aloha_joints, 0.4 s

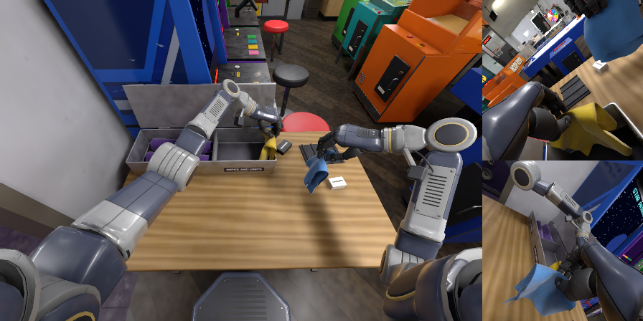R joints 60 40 -33 101 86 -101 -47, 442 -242 233, 17 33 -93, 43 82 37, 0, tips 17 43 122, 20 59 125, 4 57 125, -12 53 122, -27 55 109. L joints -13 72 -21 17 72 -72 -78, 627 -122 141, 0 -27 -96, -3 96 -27, 0, tips 18 -43 122, 21 -59 125, 4 -57 124, -13 -54 122, -28 -56 109. Torso joints 590. Base. Head 0 52. Camera 109 -2 644, 61 0 -79, 0 -100 0
[-0.232, 1.260, -0.371, 0.302, 1.250, -1.263, -1.366, 0.00, 0.018, -0.043, 0.122, 0.021, -0.059, 0.125, 0.004, -0.057, 0.124, -0.013, -0.054, 0.122, -0.028, -0.056, 0.109, 1.039, 0.693, -0.572, 1.763, 1.498, -1.765, -0.821, 0.00, 0.017, 0.043, 0.122, 0.020, 0.059, 0.125, 0.004, 0.057, 0.125, -0.012, 0.053, 0.122, -0.027, 0.055, 0.109, 0.590, 0.000, 0.000, 0.000, -0.001, 0.908]

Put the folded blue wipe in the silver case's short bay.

[-0.200, 1.233, -0.372, 0.359, 1.243, -1.289, -1.353, 0.00, 0.018, -0.058, 0.115, 0.020, -0.046, 0.120, 0.004, -0.054, 0.123, -0.013, -0.054, 0.122, -0.028, -0.056, 0.109, 1.039, 0.693, -0.573, 1.764, 1.498, -1.765, -0.820, 0.00, 0.018, 0.060, 0.115, 0.020, 0.046, 0.120, 0.004, 0.052, 0.123, -0.012, 0.052, 0.122, -0.027, 0.055, 0.109, 0.590, 0.000, 0.000, 0.000, -0.001, 0.908]
